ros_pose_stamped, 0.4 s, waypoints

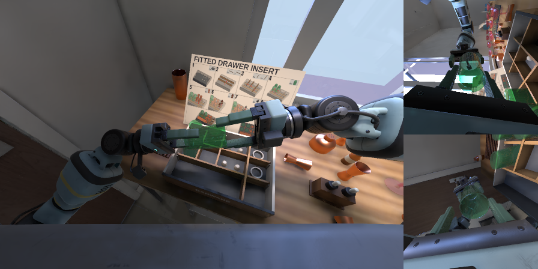R 393 -55 238, 0 96 -29, 0 -29 -96, 80. L 398 13 216, -3 -99 14, 29 -14 -95, 55. Base. Head 0 52. Camera 194 0 493, 62 0 -79, 0 -100 0
right_pose: {position: {x: 0.3929, y: -0.0553, z: 0.2383}, orientation: {x: -0.802, y: -0.001, z: 0.000, w: 0.598}}
right_gripper: {position: 0.0798}
left_pose: {position: {x: 0.3976, y: 0.0131, z: 0.2164}, orientation: {x: 0.105, y: 0.647, z: -0.748, w: 0.102}}
left_gripper: {position: 0.0552}
base: {forward: 0.0000, left: 0.0000, turn_left: 0.000}
head: {pan: -0.001, tilt: 0.906}

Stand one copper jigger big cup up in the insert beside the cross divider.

right_pose: {position: {x: 0.3679, y: -0.1976, z: 0.2545}, orientation: {x: -0.896, y: 0.030, z: -0.001, w: 0.443}}
right_gripper: {position: 0.0640}
left_pose: {position: {x: 0.4082, y: -0.0022, z: 0.1993}, orientation: {x: 0.200, y: 0.773, z: -0.597, w: 0.082}}
left_gripper: {position: 0.0449}
base: {forward: -0.0001, left: 0.0000, turn_left: 0.000}
